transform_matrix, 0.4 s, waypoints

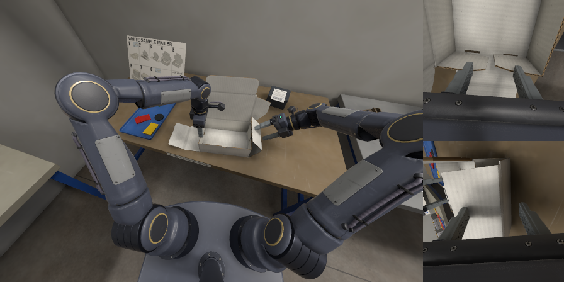R 485 -188 88, 4 77 -64, -3 -64 -77, 78. L 480 97 88, 0 0 -100, -100 3 0, 63. Base. Head 6 54. Camera 43 6 613, 58 6 -81, 10 -99 0
right matrix: 0.999 -0.031 0.036 0.485 -0.047 -0.641 0.766 -0.188 -0.001 -0.767 -0.642 0.088; gripper: 0.078
left matrix: -0.028 -1.000 0.004 0.480 -1.000 0.028 0.000 0.097 -0.001 -0.004 -1.000 0.088; gripper: 0.063
base: 0.000 0.000 0.000
head: 0.100 0.951

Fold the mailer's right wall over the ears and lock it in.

right matrix: 0.999 -0.007 0.050 0.487 -0.039 -0.736 0.676 -0.134 0.033 -0.677 -0.735 0.084; gripper: 0.060
left matrix: -0.027 -1.000 -0.013 0.479 -1.000 0.027 0.000 0.098 0.000 0.013 -1.000 0.079; gripper: 0.066
base: 0.000 0.000 0.001
